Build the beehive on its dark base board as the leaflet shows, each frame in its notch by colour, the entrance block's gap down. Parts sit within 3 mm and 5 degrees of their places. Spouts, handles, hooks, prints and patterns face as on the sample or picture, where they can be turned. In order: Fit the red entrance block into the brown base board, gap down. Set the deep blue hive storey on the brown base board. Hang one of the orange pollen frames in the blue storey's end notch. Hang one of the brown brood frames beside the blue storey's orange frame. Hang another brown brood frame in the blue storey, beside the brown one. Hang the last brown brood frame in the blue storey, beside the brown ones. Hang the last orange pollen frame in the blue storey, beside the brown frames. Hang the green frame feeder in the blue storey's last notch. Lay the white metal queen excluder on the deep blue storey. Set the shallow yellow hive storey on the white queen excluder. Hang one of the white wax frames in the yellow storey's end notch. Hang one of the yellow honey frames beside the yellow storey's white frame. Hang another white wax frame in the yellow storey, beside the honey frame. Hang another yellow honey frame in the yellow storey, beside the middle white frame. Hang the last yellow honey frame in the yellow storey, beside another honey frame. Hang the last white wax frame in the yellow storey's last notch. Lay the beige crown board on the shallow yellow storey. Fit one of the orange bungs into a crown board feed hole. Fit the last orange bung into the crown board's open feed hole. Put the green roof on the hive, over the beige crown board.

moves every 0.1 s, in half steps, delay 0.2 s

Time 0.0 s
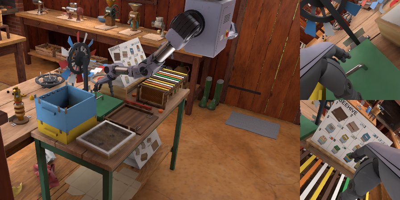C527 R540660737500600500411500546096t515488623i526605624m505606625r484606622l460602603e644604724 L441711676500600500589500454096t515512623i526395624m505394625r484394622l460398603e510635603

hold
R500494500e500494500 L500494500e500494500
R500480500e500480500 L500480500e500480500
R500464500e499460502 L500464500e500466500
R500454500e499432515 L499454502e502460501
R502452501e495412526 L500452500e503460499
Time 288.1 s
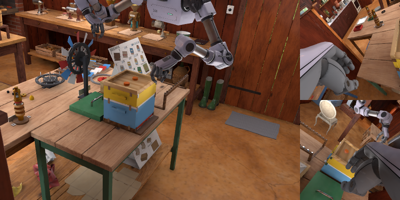C527 R426621690503600498588496453030t515524625i522569625m505569626r489540566l473538560e429603771 L523640574490599497594510532025t515473624i522433625m505434625r489460566l473462560e614624628

B519522500
B514516500
B509511500
hold
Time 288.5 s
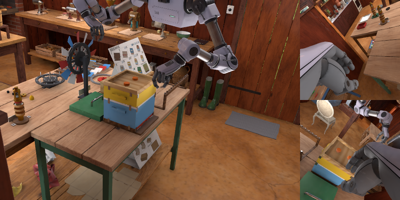C527 R428621675503600499588496453030t515524625i522569625m505569626r489540566l473538560e431603754 L525640560490599497594510532025t515473624i522433625m505434625r489460566l473462560e616624612

hold
hold
hold
hold
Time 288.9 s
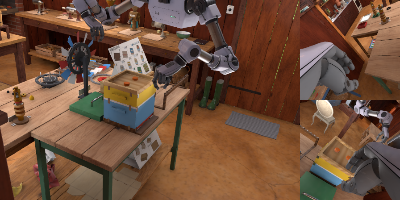C527 R428621673503600499588496453030t515524625i522569625m505569626r489540566l473538560e432603751 L526641558490599498594510532025t515473624i522433625m505434625r489460566l473462560e616624608

hold
R499526502
R499556502
R499582502
R499596502
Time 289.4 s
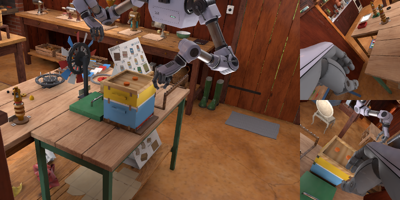C527 R428623673503600499588496453030t515524625i522569625m505569626r489540566l473538560e433604751 L525640558490599497594510532025t515473624i522433625m505434625r489460566l473462560e616624608

R501606503
R500606500
R500606500499500502500
R500604500
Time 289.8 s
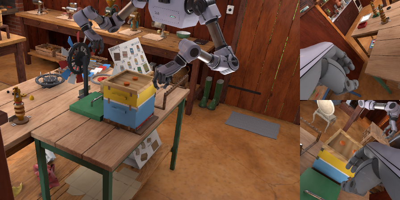C527 R428643673504600499588496453030t515524625i522569625m505569626r489540566l473538560e443616749 L526640558490599497594510532025t515473624i522433625m505434625r489460566l473462560e616624608

R500606500
R500608500
R500608500
R498604499
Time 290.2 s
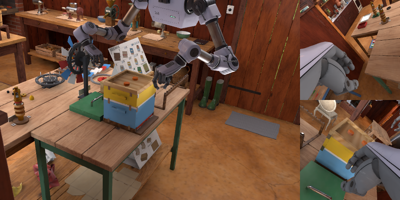C527 R428667673504600498588496453030t515524625i522569625m505569626r489540566l473538560e456628742 L526640558490599497594510532025t515473624i522433625m505434625r489460566l473462560e616624608

R501608498
R499604497
R498604499
R498596499
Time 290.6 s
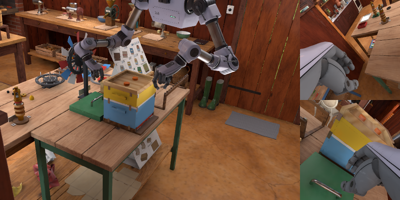C527 R428691673504600498588495453030t515524625i522569625m505569626r489540566l473538560e464634732 L526640558490599497594510532025t515473624i522433625m505434625r489460566l473462560e616624608

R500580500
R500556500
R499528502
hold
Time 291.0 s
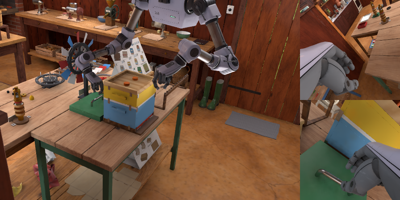C527 R428712673504600498588495453030t515524625i522569625m505569626r489540566l473538560e465636722 L526640558490599497594510532025t515473624i522433625m505434625r489460566l473462560e616624608

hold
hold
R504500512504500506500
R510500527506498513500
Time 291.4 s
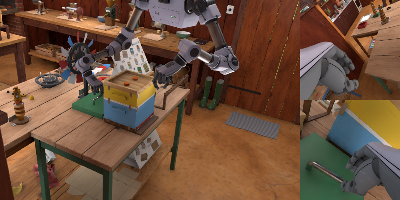C527 R428716673503600498588496453030t515524625i522569625m505569626r489540566l473538560e465636720 L526640558490599497594510532025t515473624i522433625m505434625r489460566l473462560e616624608

R512500532506498513500
R509500529506498513500
R503500516
R502500505501500503500
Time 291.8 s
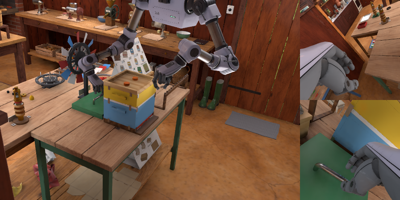C527 R430716678497600502589504454030t515524625i522569625m505569626r489540566l473538560e470637725 L526640558490599497594510532025t515473624i522433625m505434625r489460566l473462560e616624608

hold
hold
hold
R500500500
